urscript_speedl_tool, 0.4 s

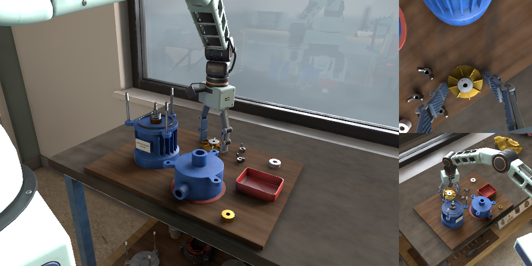R 58 393 780, 0 100 1, -60 -1 80, 88. Base. Camera 423, 2 42 91, 100 -4 0

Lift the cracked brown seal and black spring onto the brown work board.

speedl(in_tool([-0.002, 0.001, -0.050, 0.00, 0.00, 0.00]), a=5)
rq_move(85)
set_base([0.000, 0.000, 0.000])
